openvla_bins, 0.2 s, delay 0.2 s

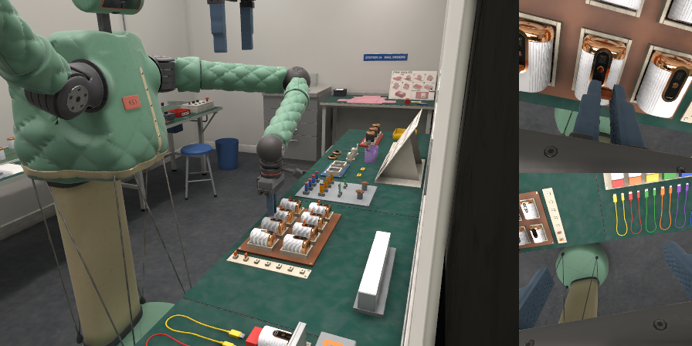R -44 -228 682, 3 94 33, -34 32 -88, 110. L 41 122 1252, 3 94 33, -41 31 -86, 11. Camera 624, -3 -94 -33

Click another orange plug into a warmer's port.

128 128 128 128 128 128 255 128 128 128 128 128 128 0
